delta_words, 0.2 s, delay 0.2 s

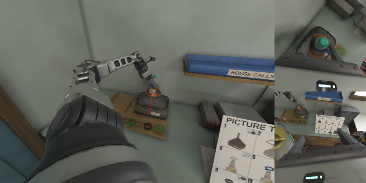R 229 -43 -185, 27 55 79, 95 -26 -14, 110. L 110 308 624, 59 80 7, 11 0 -99, 62. Base. Head 66 31. Camera 547, 0 51 86, 100 0 0

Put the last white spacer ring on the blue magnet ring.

R right 0 L left 10 up 10 near 1 tipaway 0
